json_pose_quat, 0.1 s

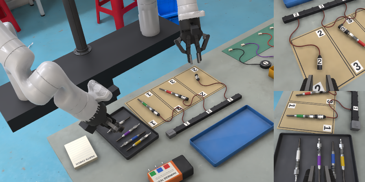R 599 -209 69, -4 50 -87, 100 8 0, 14. L 508 203 68, 43 -26 -87, -51 -86 0, 22. Camera 1265 -492 794, -67 38 -64, 58 80 -14
{"right": {"position": [0.599, -0.209, 0.069], "rotation": [0.189, -0.656, -0.709, -0.175], "gripper": 0.014}, "left": {"position": [0.508, 0.203, 0.068], "rotation": [0.069, 0.932, -0.253, 0.250], "gripper": 0.022}}

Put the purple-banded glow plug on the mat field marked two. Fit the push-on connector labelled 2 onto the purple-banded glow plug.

{"right": {"position": [0.598, -0.194, 0.061], "rotation": [0.192, -0.654, -0.710, -0.175]}, "left": {"position": [0.521, 0.195, 0.059], "rotation": [0.068, 0.932, -0.257, 0.247]}}
